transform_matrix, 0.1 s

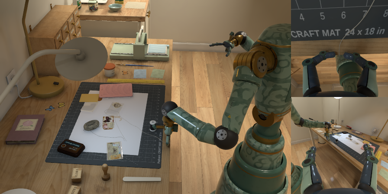R 355 -65 245, -2 100 -7, 98 3 17, 83, tips 0 -50 96, 0 49 97. L 230 376 2, 1 0 -100, 63 -77 1, 12, tips 0 12 84, 0 -11 85. Camera -513 1136 940, 63 -54 -56, -65 -76 0
right matrix: -0.176 0.984 -0.021 0.355 0.066 0.033 0.997 -0.065 0.982 0.175 -0.071 0.245; gripper: 0.083; thumb: 0.000 -0.050 0.096; index: 0.000 0.049 0.097
left matrix: 0.773 0.634 0.006 0.230 0.634 -0.773 -0.002 0.376 0.004 0.005 -1.000 0.002; gripper: 0.012; thumb: 0.000 0.012 0.084; index: 0.000 -0.011 0.085

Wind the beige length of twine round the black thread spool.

right matrix: -0.178 0.984 -0.021 0.355 0.065 0.034 0.997 -0.065 0.982 0.176 -0.070 0.245
left matrix: 0.773 0.634 0.007 0.238 0.634 -0.773 -0.001 0.383 0.004 0.005 -1.000 0.002
